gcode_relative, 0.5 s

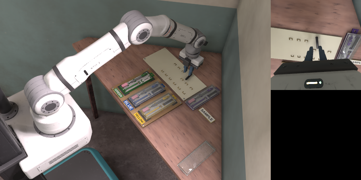R 745 -66 55, -1 0 -100, 19 -98 0, 19. Base. Camera -39 -668 1151, 36 49 -80, 80 -60 0

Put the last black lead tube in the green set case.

G91 G1 X8.7 Y-3.7 Z-6.8 A0.0 B0.1 C0.3 S19.1
